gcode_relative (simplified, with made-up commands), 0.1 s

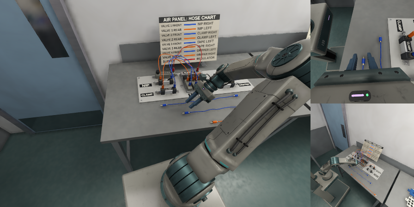R 395 -190 90, -2 68 -73, 100 1 -1, 30. Base. Camera -3 127 657, 61 -19 -77, -30 -96 0

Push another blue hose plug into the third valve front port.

G91 G1 X-1.2 Y-0.3 Z-10.5 A0.6 B0.2 C-0.7 S30.3
